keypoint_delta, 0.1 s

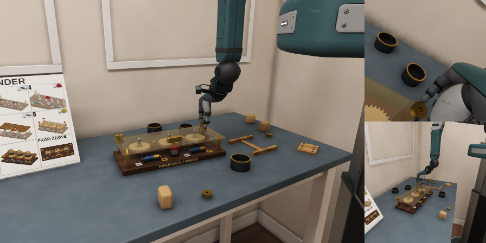R 80 302 927, -10 100 1, -22 -3 98, 18, tips 15 24 124, 15 70 126, 6 43 74. Base. Camera 385, 0 31 95, 100 -1 0

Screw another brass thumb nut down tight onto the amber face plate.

R505487503502500495500500504t500500500i499500500m500501500 B500500500
